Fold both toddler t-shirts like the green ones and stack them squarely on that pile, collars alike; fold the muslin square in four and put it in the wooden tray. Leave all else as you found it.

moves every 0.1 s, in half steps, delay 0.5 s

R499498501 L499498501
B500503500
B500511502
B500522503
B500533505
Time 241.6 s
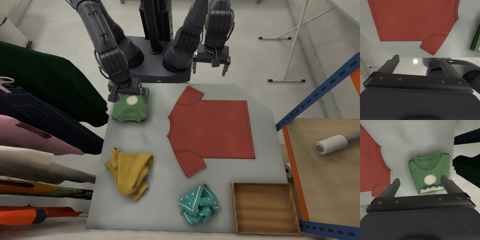C565 R448670354500600500401500514110e414593422 L530655376500600500401500514110e540592454

B500544506
L503500503 B500553508
B500559509
B500566510
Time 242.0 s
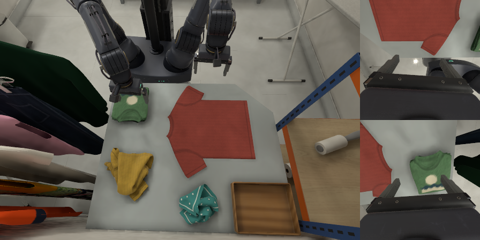C565 R450669353500600500401500513110e416593422 L532654376500600500401500513110e541592454

B500568510
B500571510
B500570510
B500568510
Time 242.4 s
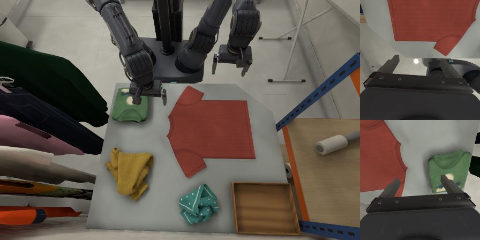C565 R472670351500600500401500512110e433593419 L553655375500600500401500512110e558592453

B500563510
B500558509
B500549507
B500541506
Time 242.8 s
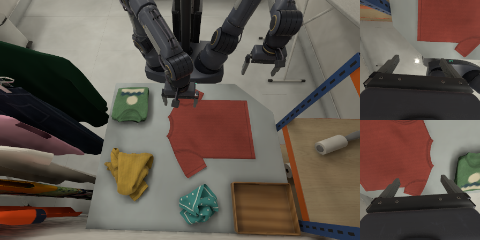C565 R508669347500600500400500508110e470593413 L588655374500600500400500508110e594592452

B500529504
B500518503
hold
hold
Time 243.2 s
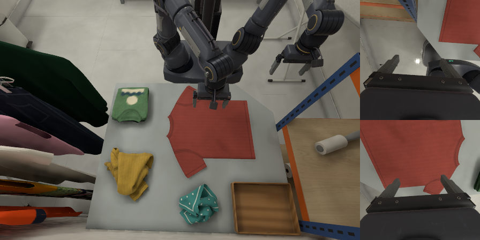C565 R532670345500600500400500506110e490593411 L612655374500600500400500506110e613592452

hold
hold
hold
hold
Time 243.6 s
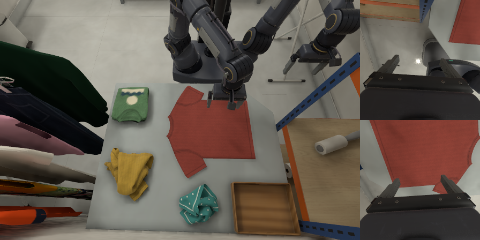C565 R544669344500600500400500505110e504593410 L624655374500600500400500505110e626592452

hold
R495500509500498500500 L492500500500504500500
R489502515500494500495 L484504499500508500495
R485502522500492500500 L477508498500512500500
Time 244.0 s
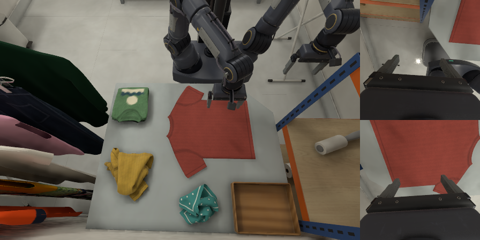C565 R544669344500600500400500505110e504593409 L623655374500600500400500505110e626592452

R480504528500490500490 L472510498500516500490
R476506535500486500500 L465512497500520500500
R472508539500484500484 L460514496500524500494
R470508544500482500500 L454518493500528500500
R468510549500480500493 L450520492500532500493
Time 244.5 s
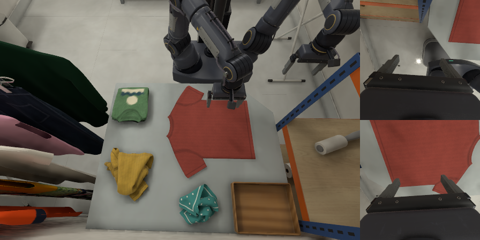C565 R543670346500600500400500503110e503592410 L622655374500600500400500507110e626592452

R465510552500478500500 L447522492500536500500
R465512552500476500493 L449522493499536501493
R465512549500476500500 L449524493499536501500
R466514548500476500493 L452524493500536500493
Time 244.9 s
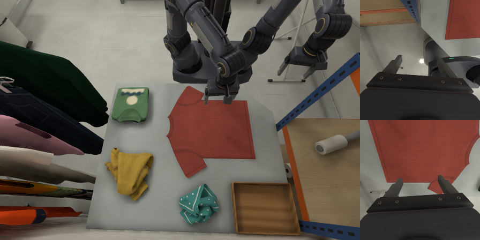C565 R538672353500600500400500492094e496590417 L615658372500600500403500524094e627592449

R468514546500476500500 L454524493500536500500
R470514544500476500493 L456524495499536501493
R472512542500476500500 L459524494499538501500
R473514541500476500493 L462524494500538500493
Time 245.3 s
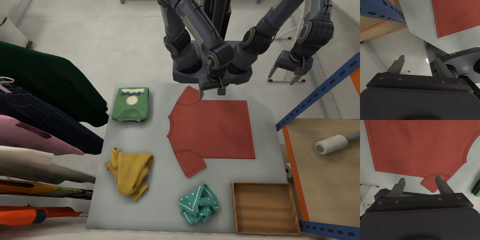C565 R532674362500600500402500478080e490588422 L605663371500600500410500544080e627591444

R474514536500478500500 L464522494500536500500
R477514533501478501493 L466522496500536500493
R480514530500476500500 L470524497499536499500
R481516529500476500493 L472524495497538500493
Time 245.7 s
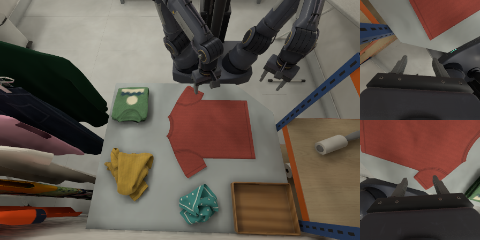C565 R525677371500600500408500461066e482588429 L596668369500600500425500566066e626591438

R484514526500476500500 L476524497499536501500
R487514523500476500493 L477524498500536500493
R488516519500476500500 L482524499500536500500
R489516517500476500493 L486522501500538500493
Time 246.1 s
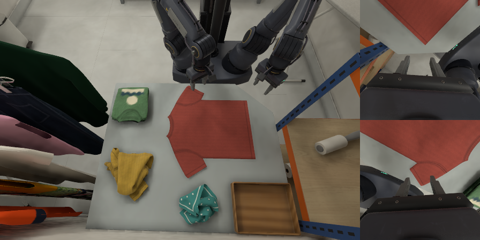C565 R520680380500600500417500445052e475589436 L587674367500600501448500586052e625590430

R493514513500476500500 L490524499500536500500
R496514507500478500497 L493524499500534500497
R497516506501482501500 L496524502499528501500
R499516504500488500500 L500522503499520501500
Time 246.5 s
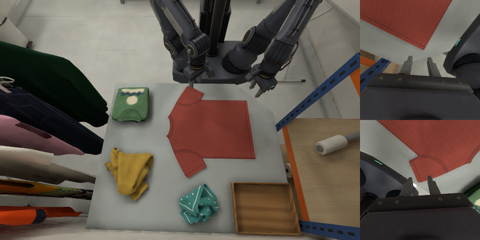C565 R517684384500600500428500431038e473589439 L582679366500600500473500596038e623591425

R500516503 L500522503
R499518501500498500500 L499522501500502500500
R499516501 L499522501
R499516501 L501522501
